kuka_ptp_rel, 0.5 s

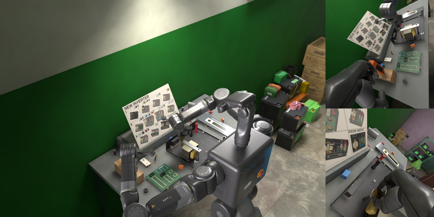R joints 94 20 -111 90 75 -102 151, 481 -155 120, 0 1 -100, 17 -99 -1, 10, tips 17 29 124, 16 63 126, 7 45 63, -10 43 56, -22 41 51. L joints 79 84 -65 122 101 -66 -7, 375 298 272, 0 0 -100, -70 71 0, 20, tips 17 -22 107, 17 -72 108, 6 -43 74, -10 -40 66, -21 -39 59. Torso joints 361. Base. Camera -497 940 1375, 59 -56 -57, -69 -72 -1

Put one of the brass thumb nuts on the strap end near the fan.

R: PTP_REL {A1 8.09, A2 -10.80, A3 -18.59, A4 -18.52, A5 34.57, A6 6.63, A7 20.00}
R: GRIP(0.0)
L: PTP_REL {A1 -0.24, A2 0.20, A3 -0.12, A4 0.14, A5 -0.08, A6 0.33, A7 -0.12}
L: GRIP(20.9)
SET_torso({t1 1.7})
